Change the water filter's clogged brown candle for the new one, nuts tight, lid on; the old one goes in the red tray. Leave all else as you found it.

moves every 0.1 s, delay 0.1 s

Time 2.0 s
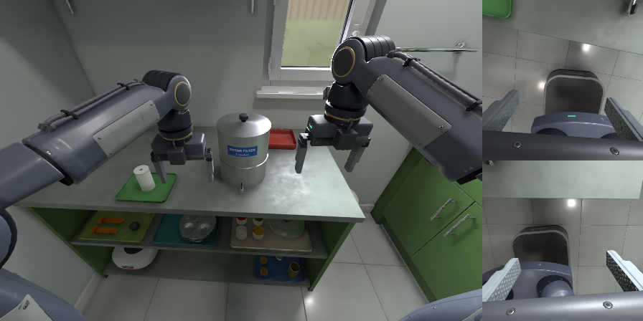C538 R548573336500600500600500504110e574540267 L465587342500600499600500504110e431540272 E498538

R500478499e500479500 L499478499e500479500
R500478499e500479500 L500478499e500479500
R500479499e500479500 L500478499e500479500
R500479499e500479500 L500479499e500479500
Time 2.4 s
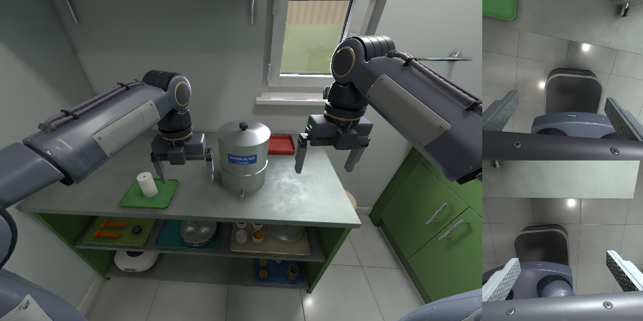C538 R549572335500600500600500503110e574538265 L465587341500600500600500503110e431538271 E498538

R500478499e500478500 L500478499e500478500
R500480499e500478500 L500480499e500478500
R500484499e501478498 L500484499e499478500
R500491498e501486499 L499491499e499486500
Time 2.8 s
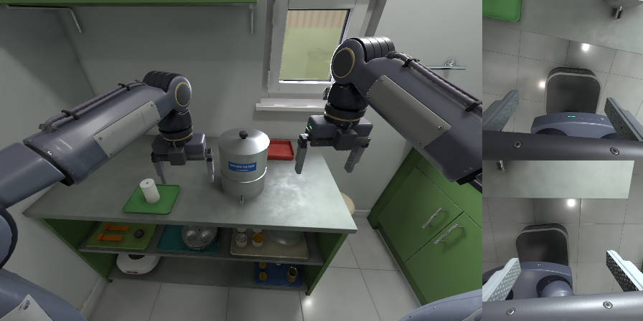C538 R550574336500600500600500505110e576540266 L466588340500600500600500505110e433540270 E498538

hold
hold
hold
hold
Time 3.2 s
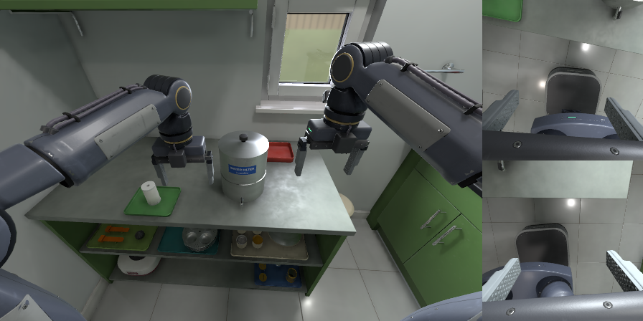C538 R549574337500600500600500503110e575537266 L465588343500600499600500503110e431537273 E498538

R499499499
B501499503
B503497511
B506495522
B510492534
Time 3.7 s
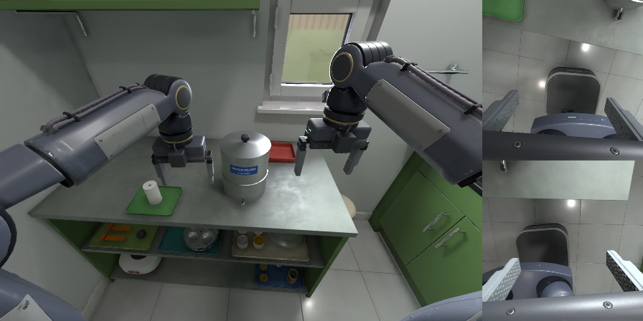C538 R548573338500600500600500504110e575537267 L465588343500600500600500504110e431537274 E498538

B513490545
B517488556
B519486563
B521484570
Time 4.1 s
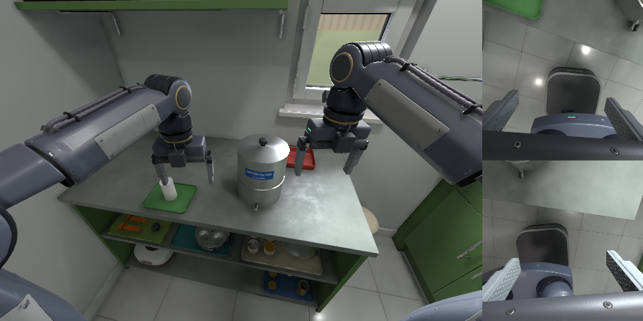C538 R546576342500600500600500509110e576540274 L462590344500600500600500509110e432540272 E498538

B522483574
B524483580
B525483581
B525482583
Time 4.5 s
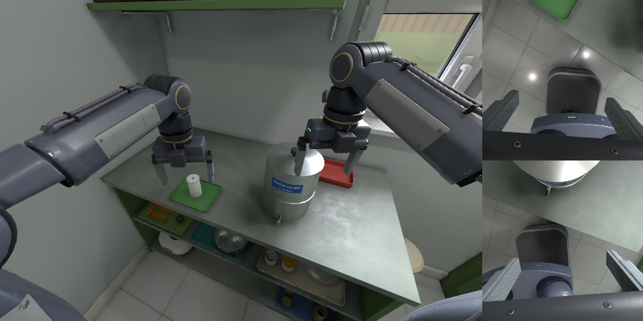C539 R547575338500600500600500508110e576539265 L463589340500600499600500508110e432539270 E498538

B524482581
B523483577
B522484572
B520485568
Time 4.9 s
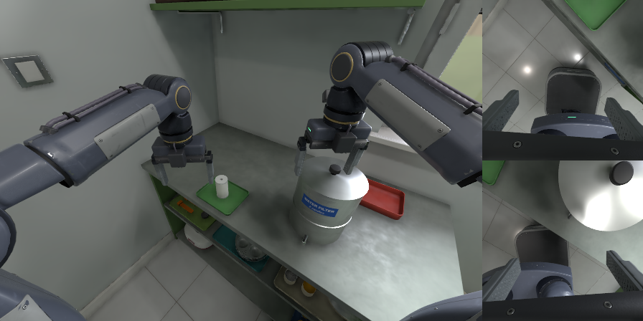C538 R547574338500600500600500508110e575538265 L463589340500600499600500507110e432538270 E498538

B518487561
B515489551
B512491542
B509493531
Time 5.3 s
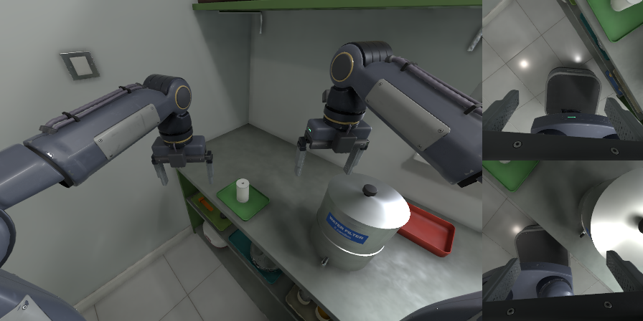C538 R548575334500600500600500506110e576538262 L464589338500600499600500506110e432538267 E498538

B505495518
hold
hold
hold
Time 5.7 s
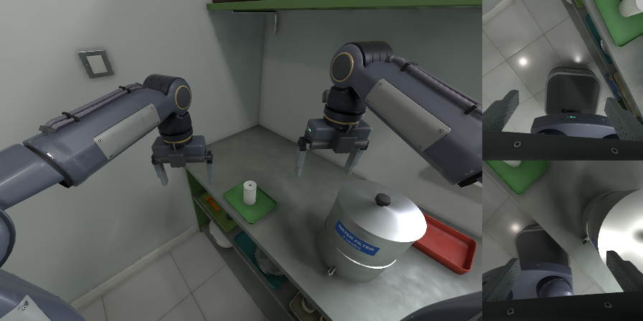C538 R549577336500600500600500504110e575540265 L465591341500600499600500504110e431540271 E498538

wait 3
R500499499
hold
hold
E497500
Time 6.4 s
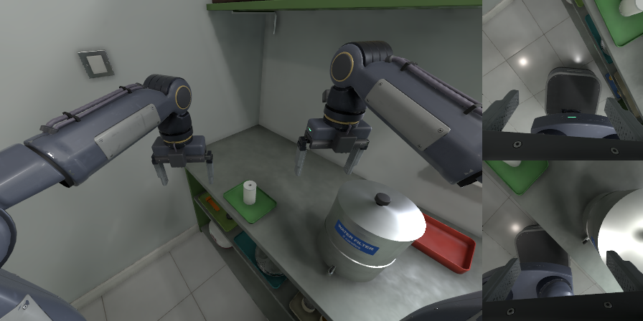C538 R549576336500600500600500504110e575540266 L465591341500600499600500504110e432540271 E498538

E479502
E449505
E414509
E389511
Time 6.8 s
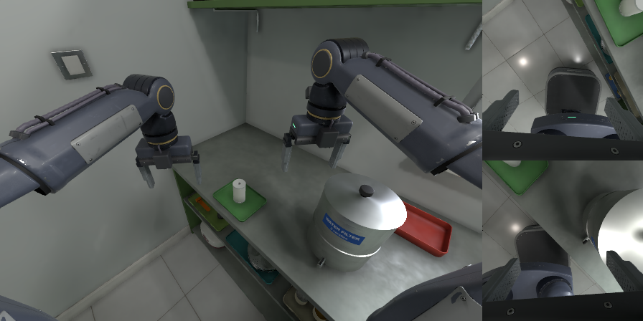C538 R541576339500600500599500511110e572540271 L457590339500600499599500511110e429540267 E491538

E379512
E389511
E417509
hold
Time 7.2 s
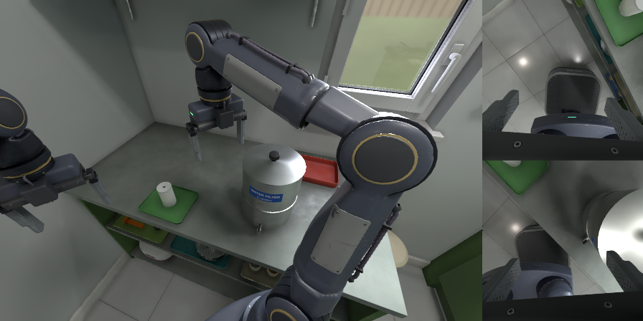C541 R487575346500600500583500555110e546539300 L413589308500600500584500555110e420539230 E464541

hold
hold
hold
hold
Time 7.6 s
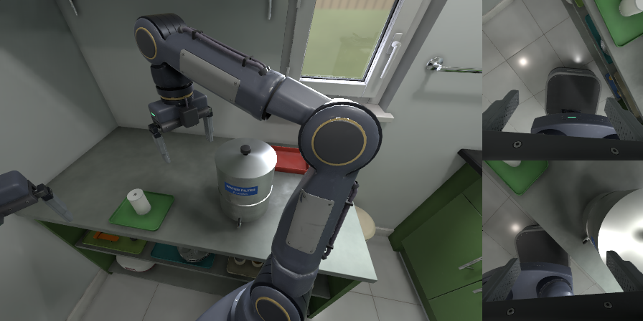C542 R468574343500600500574500568110e533537306 L400588293500600500574500567110e420537218 E457542

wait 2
R510503505500506500460
R519506511500513500460
R525508514500518500460
R527508515500519500500
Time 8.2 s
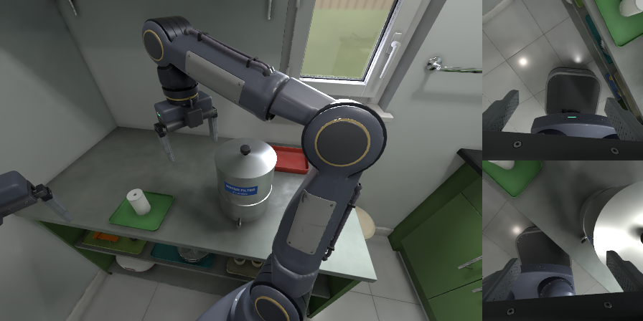C542 R471575345500600500579500561110e535537305 L400588293500600500574500567110e420537218 E457542

R527509516500519500460
R527509516500519500473
R527510516501519500500
R528509516501520500500
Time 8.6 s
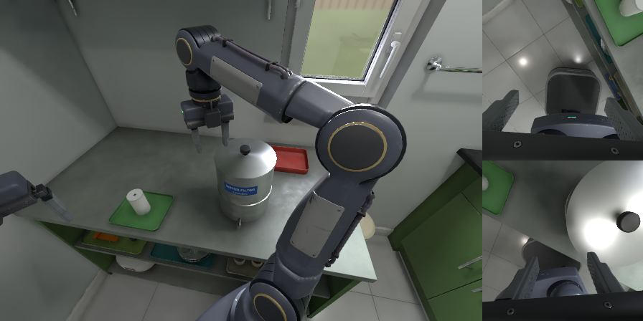C542 R484580353500600499594500534056e541537301 L400588293500600500574500568110e420537218 E457542

R527509516500520500500
R527509516500520500500
R527509516500519500500
R526509515501518500500
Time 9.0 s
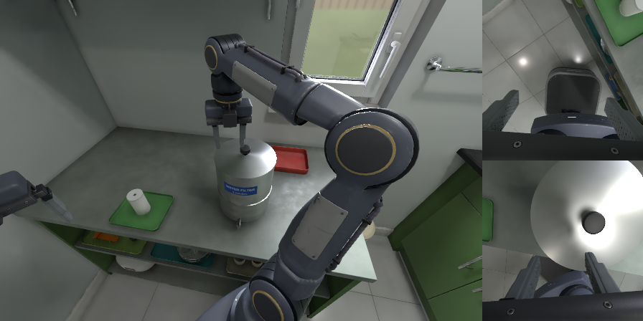C542 R493583359500600500600500509056e543538300 L400588293500600500574500568110e420537218 E457542

R523508513500516500500
R519506510500513500500
R511503506500508499500
hold
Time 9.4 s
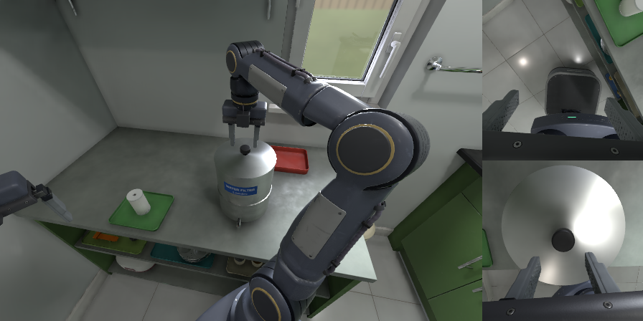C542 R503587365499600500599501486056e544538299 L400588293500600500574500567110e420537218 E457542

R500499499
hold
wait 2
R500499498
R500498497
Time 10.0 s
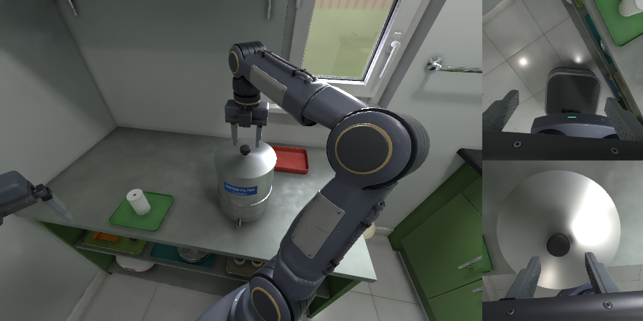C542 R504587366500600500599500483056e544538299 L400588293500600500574500567110e420537218 E457542

hold
hold
hold
R500505505
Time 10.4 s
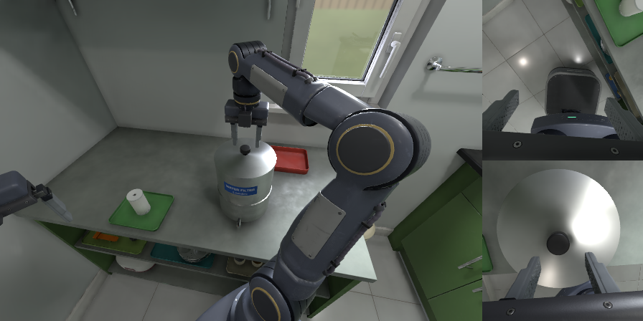C542 R504587365500600500599500483056e544538299 L400588293500600500574500568110e420537218 E457542

R499512510501500501500
R499519509
R500522504
R500521501
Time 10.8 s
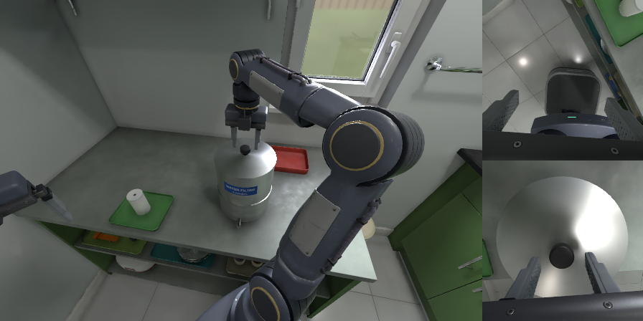C542 R504593369500600500599501483056e543538300 L400588293500600500574500568110e420537218 E457542

R500516500
R500509499
hold
hold
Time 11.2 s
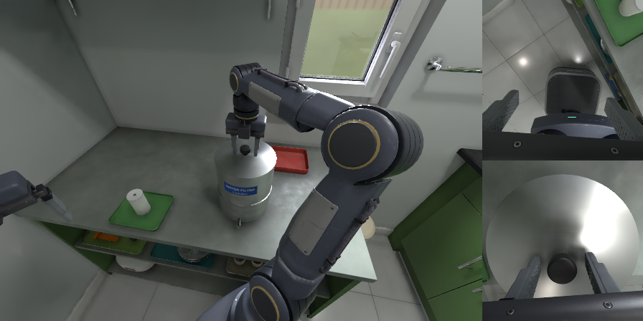C542 R503599369499600500599501483056e542538301 L400588293500600500574500567110e420537218 E457542

R500499499500500500464
hold
hold
hold
hold
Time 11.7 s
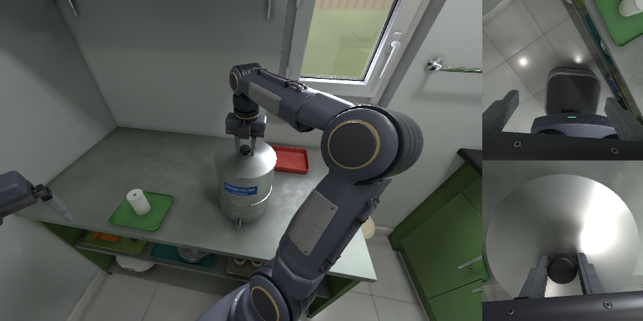C542 R503599369499600500599501483033e542538301 L400588293500600500574500568110e420537218 E457542

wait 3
R501491499
R502482498500501500500
R508474496500505500500
R517470492500508500500
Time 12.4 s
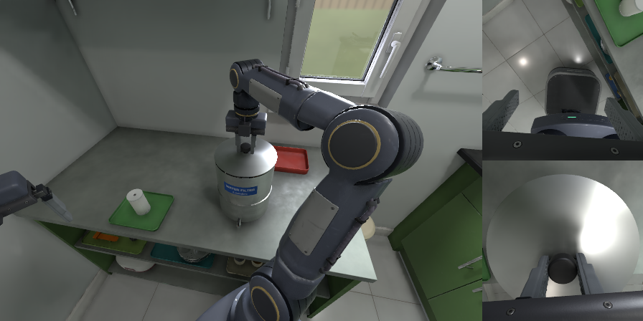C542 R504594369500600500598500482033e543538300 L400588293500600500574500567110e420537218 E457542

R531473488500511500500
R544480483500513500500
R551490481500513500500
R555495479500514500500
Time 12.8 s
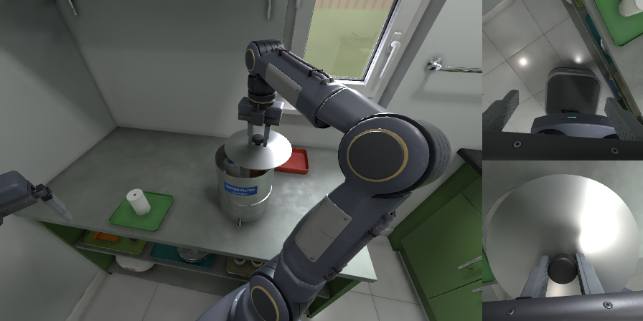C542 R515585365499600500595501469033e547538294 L400588293500600500574500568110e420537218 E457542

R556499479500514500500
R554501480500514500500
R551504481500513500500
R547507482500512499500
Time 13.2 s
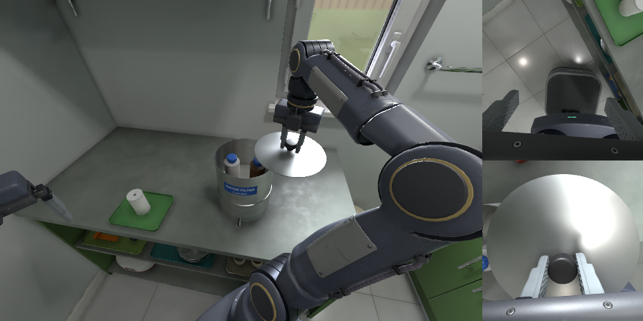C542 R538585357499600501587501450033e554539281 L400588293500600500574500567110e420537218 E457542

R536513486500510499500
R527522489500510500500
R518535493500511500500
R512545495500512500500
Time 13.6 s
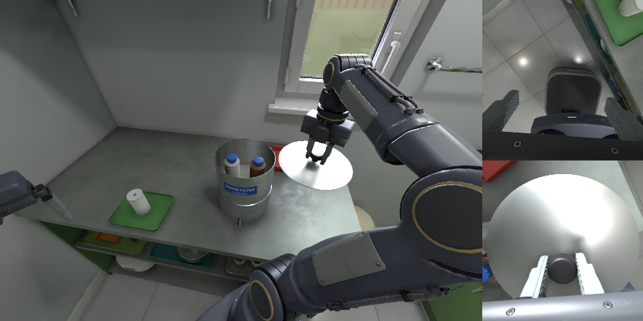C542 R554591351499600500578501437033e556540273 L400588293500600500574500568110e420537218 E457542

R508552496500513500500
R506556497500514500500
R504556498500514500500
R502556498500514500500
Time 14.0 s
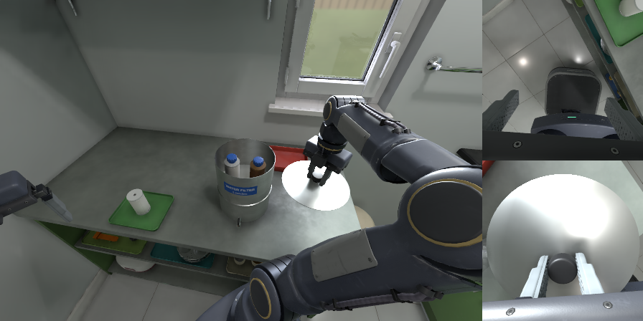C542 R558613350499600500564501423033e554539273 L400588293500600500574500567110e420537218 E457542

R502556498500514500500
R501555499500513500500
R501551499500512500500
R500546499500512500500
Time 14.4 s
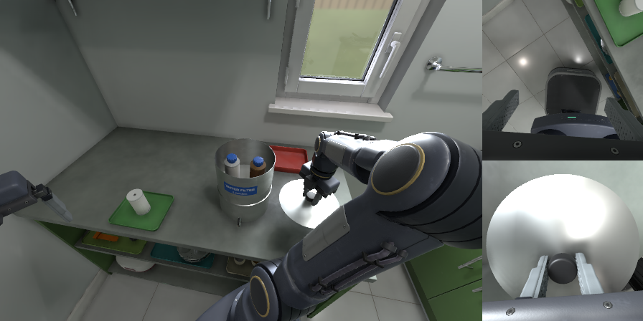C542 R559637349499600500548500412033e549537284 L400588293500600500574500567110e420537218 E457542

R500536499501510500500
R500528499500507499500
R500518499500504500500
R500514499500502500500
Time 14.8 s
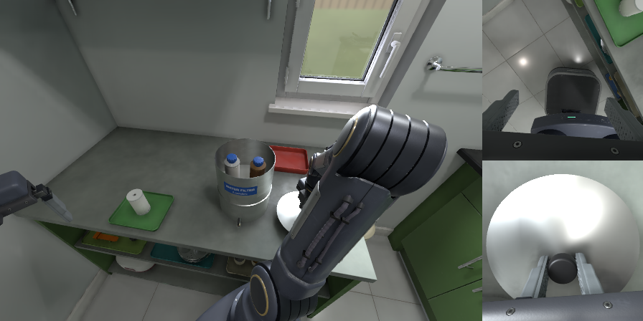C542 R559653349499600500535500406033e543537298 L400588293500600500574500567110e420537218 E457542

R501509499
R500506499
hold
hold
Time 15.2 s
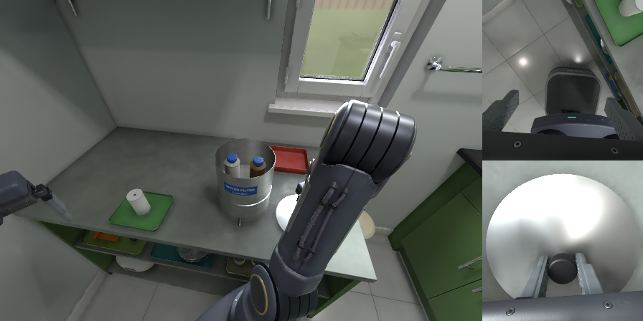C542 R559658349500600500533500406033e542538304 L400588293500600500574500568110e420537218 E457542

hold
R500503499500500500523
hold
hold
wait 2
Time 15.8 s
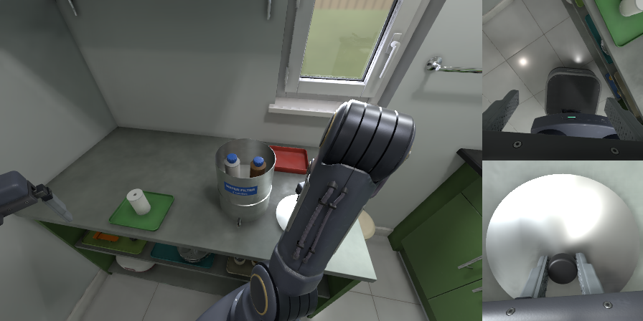C542 R559658350500600500533500406041e542538304 L400588293500600500574500568110e420537218 E457542

hold
hold
hold
R500495497
R500483497
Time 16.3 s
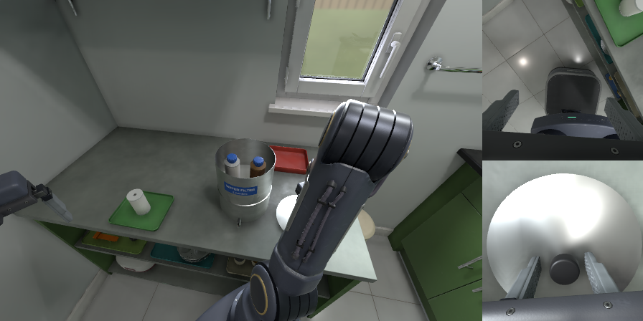C542 R559658350500600500533500406056e542538304 L400588293500600500574500568110e420537218 E457542

R500468499501504500490
R499456500501511500500
R498450500500516500500
R497448500499519500500
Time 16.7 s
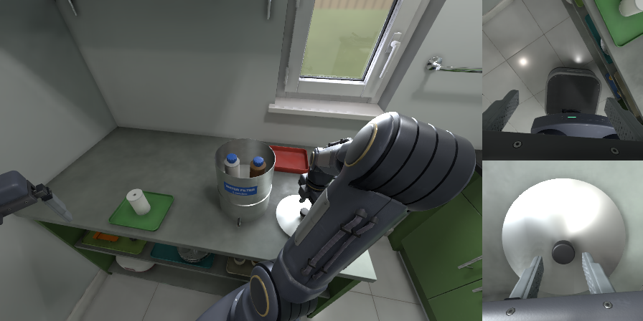C542 R559645349500600501524501403046e546537292 L400588293500600500574500567110e420537218 E457542

R495448501499520500500
R492449502500520500500e509503475
R488450504500520500500
R484452505500520501500
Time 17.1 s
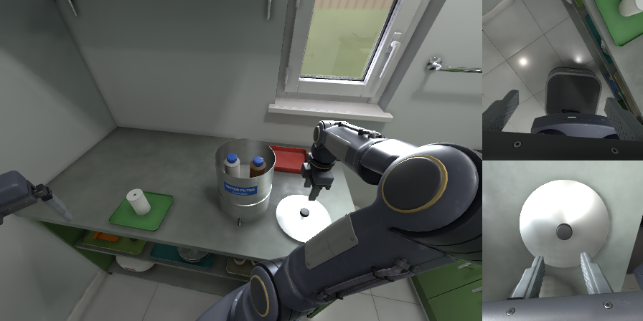C542 R555621351500600501492501400046e551538276 L400588293500600500574500568110e420537218 E457542

R479455507500520501500
R473457510500521500500
R468462512499521500500
R463469514499520501500
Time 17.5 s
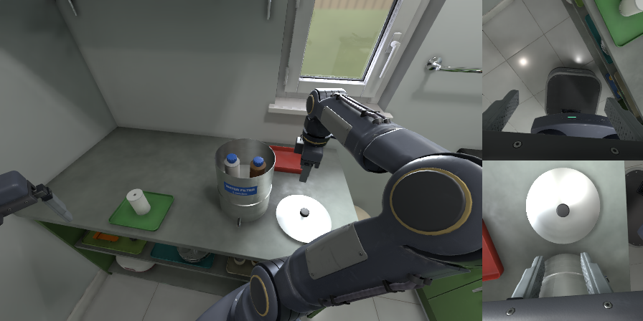C542 R547605354500600501466501406046e551538275 L400588293500600500574500568110e420537218 E457542

R458477516500519501500
R455485517500519500500
R456493516500519500500
R458499516500518500500
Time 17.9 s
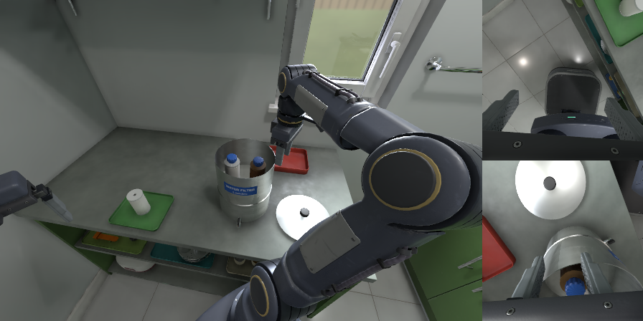C542 R529596361500600500442500419046e549537283 L400588293500600500574500568110e420537218 E457542

R464502513500515501500
R471503510500512501500
R482502506500508501500
hold
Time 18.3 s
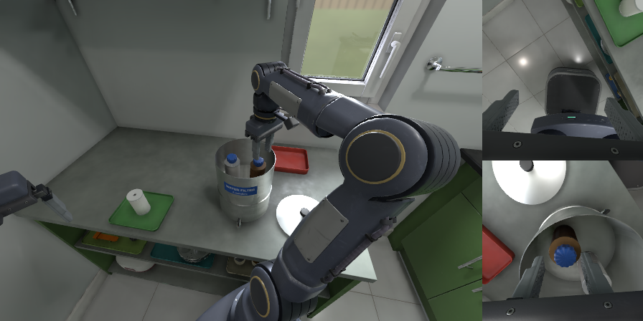C542 R515597366500600500426500432046e546537293 L400588293500600500574500568110e420537218 E457542

R499500500501501500500
hold
hold
R501510499
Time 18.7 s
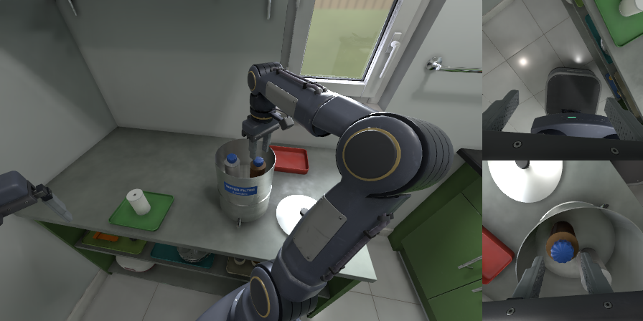C542 R514598367500600501425500434046e545537295 L400588293500600500574500567110e420537218 E457542

R501520499
R501524499
R500520499
R500512499
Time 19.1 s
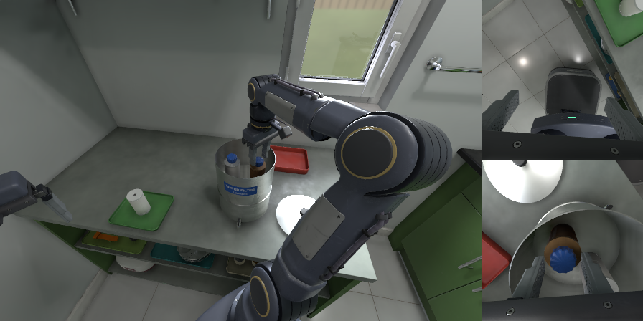C542 R514605367500600500425500434046e545537295 L400588293500600500574500568110e420537218 E457542

hold
hold
R500499499500500500476
hold
hold
